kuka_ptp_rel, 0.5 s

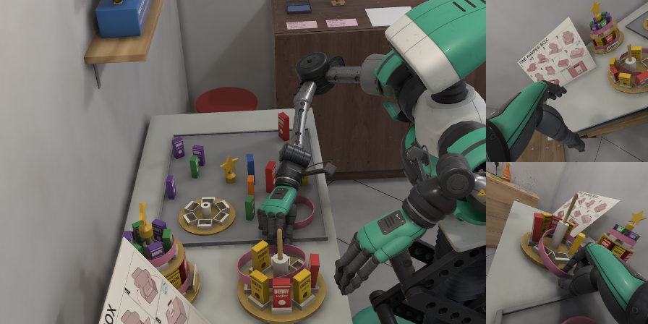R joints 82 53 -94 123 43 -21 46, 442 31 25, 6 46 -89, 62 68 39, 4, tips 15 33 125, 16 61 125, 6 44 74, -10 40 66, -21 39 60. L joints 101 112 -54 132 101 -83 24, 351 382 260, 0 0 -100, -100 0 0, 96, tips 15 12 123, 21 -106 124, 4 -106 125, -13 -107 122, -28 -104 102. Torso joints 190. Base. Camera 632 1090 1009, -8 -82 -57, -99 14 -6

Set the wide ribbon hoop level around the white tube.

R: GRIP(0.0)
R: SET_thumb({thumb_x 0.1, thumb_y 7.7, thumb_z -0.9})
R: SET_index({index_x 1.3, index_y -7.9, index_z 0.1})
